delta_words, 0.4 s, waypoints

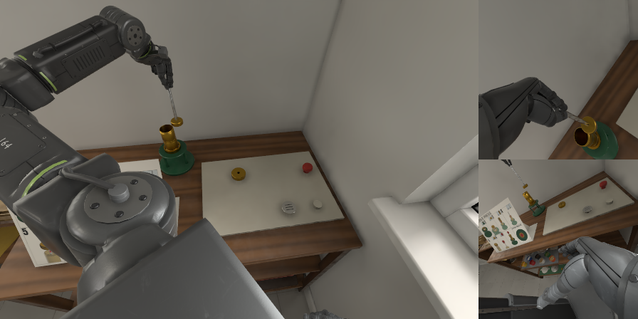R 137 486 -5, -89 42 -16, 2 39 92, 81, tips 13 -10 103, 18 89 104, 3 89 105, -11 90 102, -24 88 86. L -223 307 603, 1 100 0, -18 0 -98, 1, tips 13 -31 104, 20 -42 105, 5 -47 105, -9 -35 47, -18 -35 42. Base. Head 50 47. Camera 1501, 0 73 68, 100 0 0

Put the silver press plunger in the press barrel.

R right 1 tipaway 0 L left 53 down 9 away 5 tipaway 0 close 1t500491497i499502499m500506497r500499500l501501501 E499500
